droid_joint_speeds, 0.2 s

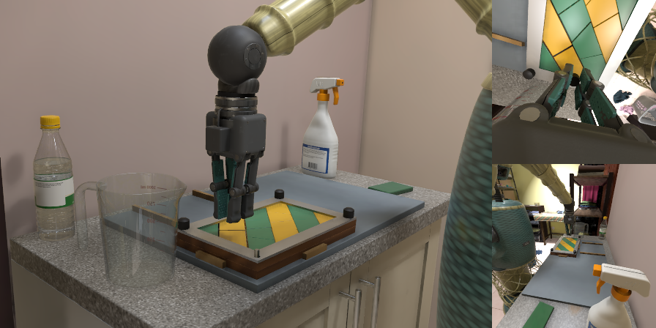R joints 136 -2 71 112 -48 -61 -12, 434 259 97, -1 0 -100, -97 -26 1, 15. Torso joints 477. Camera -199 655 339, 81 -54 -23, -54 -84 3

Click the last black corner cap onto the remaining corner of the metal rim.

[0.17, -0.09, 0.16, 0.25, 0.08, 0.15, 0.30, 0.94, -0.005]
